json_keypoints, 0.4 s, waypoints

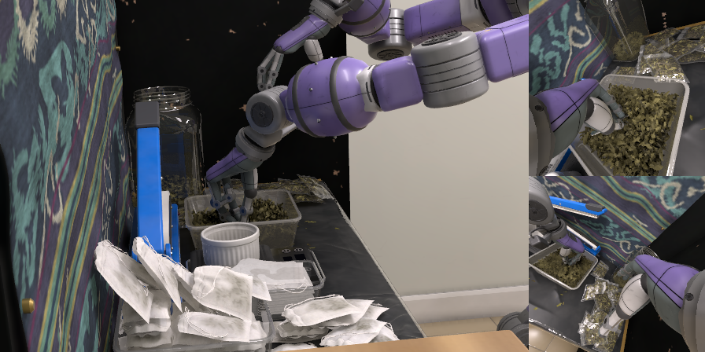R 539 -152 232, 0 0 -100, 100 0 0, 96, tips 15 -12 123, 21 106 124, 4 106 125, -13 107 122. L 672 16 45, -6 1 -100, -77 63 5, 2, tips 14 -38 124, 23 -54 126, 6 -55 125, -10 -43 56. Camera 758 1417 501, -9 -96 -26, -99 11 -5
{"right": {"points": [539.2, -152.4, 351.8, 481.3, -152.4, 231.8, 597.3, -152.5, 231.8], "thumb": [14.9, -12.0, 123.1], "index": [21.1, 105.6, 124.2], "middle": [3.9, 106.3, 125.3], "ring": [-12.6, 106.7, 121.6]}, "left": {"points": [678.7, 15.0, 165.0, 663.7, 22.9, 45.7, 680.4, 9.2, 44.7], "thumb": [14.3, -38.0, 124.3], "index": [23.4, -53.9, 125.8], "middle": [6.4, -55.3, 124.7], "ring": [-10.1, -42.9, 55.9]}}

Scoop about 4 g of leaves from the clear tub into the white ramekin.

{"right": {"points": [539.2, -152.4, 351.9, 481.3, -152.4, 231.9, 597.3, -152.4, 231.9]}, "left": {"points": [686.8, 23.1, 193.9, 664.1, 22.9, 75.6, 679.7, 10.0, 74.4], "thumb": [16.0, -49.6, 120.5], "index": [22.9, -48.3, 123.4], "middle": [5.7, -50.2, 122.2], "ring": [-10.1, -43.0, 56.0]}}
